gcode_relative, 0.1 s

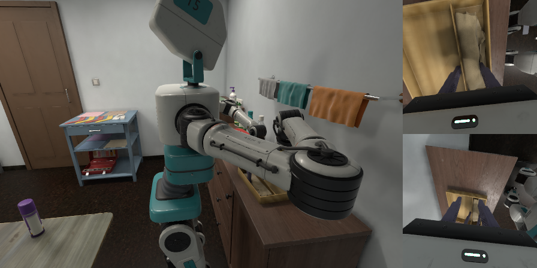R 389 -166 190, 26 28 -92, -97 7 -25, 52. L 387 70 19, 0 -7 -100, -100 -5 1, 58. Base. Camera -10 -725 588, 14 93 -35, 99 -15 -2

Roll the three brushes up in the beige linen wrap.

T2 G91 G1 X-1.0 Y0.0 Z1.0 A0.0 B0.0 C0.0 S57.9
